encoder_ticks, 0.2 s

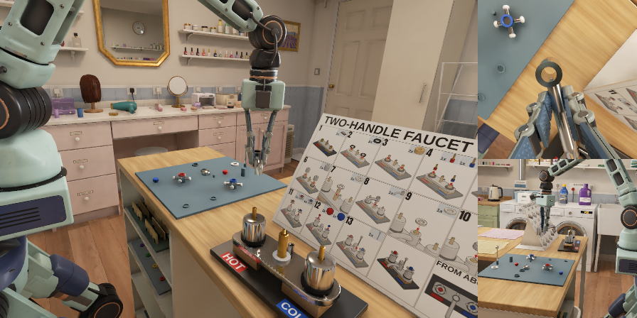R joints 31 27 13 94 -4 60 -72, 507 -179 159, 2 4 -100, 81 -59 -1, 17. Torso joints 324. Base. Camera 90 -685 362, 55 77 -31, 82 -57 3
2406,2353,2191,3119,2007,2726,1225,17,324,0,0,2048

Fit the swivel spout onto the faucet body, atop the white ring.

2440,2332,2157,3136,2015,2730,1259,9,324,0,0,2048
